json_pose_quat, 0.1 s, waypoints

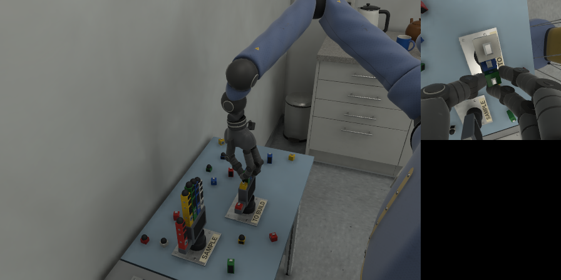R 595 -76 186, -14 -1 -99, -97 18 13, 6, tips 0 -16 174, 15 20 178, -15 3 175. Base. Camera 176 768 941, 45 -70 -55, -85 -52 -4
{"arm": {"position": [0.595, -0.076, 0.186], "rotation": [0.057, 0.639, -0.766, -0.039], "gripper": 0.006, "thumb": [0.000, -0.016, 0.174], "index": [0.015, 0.020, 0.178], "middle": [-0.015, 0.003, 0.175]}, "base": [0.000, 0.000, 0.000]}

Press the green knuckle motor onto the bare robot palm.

{"arm": {"position": [0.594, -0.076, 0.193], "rotation": [0.056, 0.638, -0.767, -0.040], "gripper": 0.007, "thumb": [0.000, -0.018, 0.174], "index": [0.015, 0.022, 0.178], "middle": [-0.015, 0.006, 0.175]}, "base": [0.000, 0.000, -0.001]}
